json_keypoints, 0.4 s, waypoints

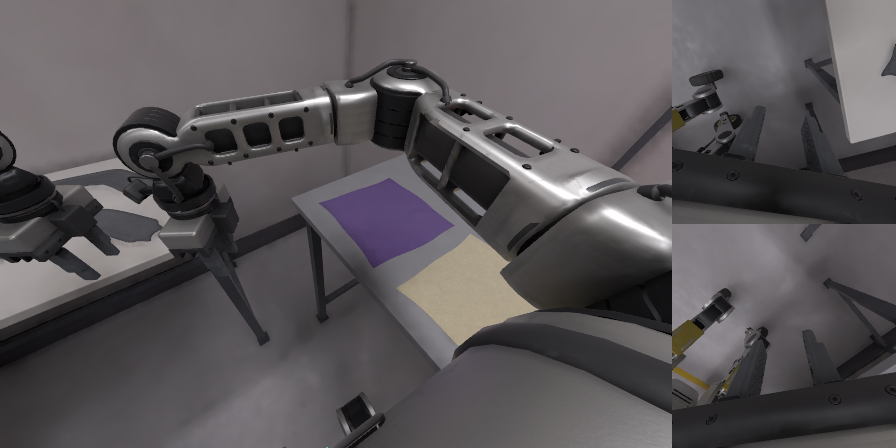R 412 18 95, 0 -1 -100, 89 -45 0, 40. L 508 211 96, 0 0 -100, 90 -44 0, 40. Base. Head -28 45. Camera 112 -39 414, 62 -34 -70, -48 -88 0
{"right": {"points": [412.8, 19.2, 215.4, 385.6, 31.9, 95.4, 439.1, 4.9, 95.4]}, "left": {"points": [508.3, 210.7, 216.5, 535.3, 197.9, 96.4, 481.4, 224.3, 96.5]}, "base": [0.0, 0.0, 0.000], "head": [-0.497, 0.781]}

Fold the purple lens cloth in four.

{"right": {"points": [412.3, 19.9, 215.2, 385.5, 32.9, 95.2, 438.9, 5.8, 95.3]}, "left": {"points": [507.9, 210.4, 217.0, 535.0, 197.6, 97.0, 481.1, 224.0, 97.0]}, "base": [87.4, 0.0, 0.000]}
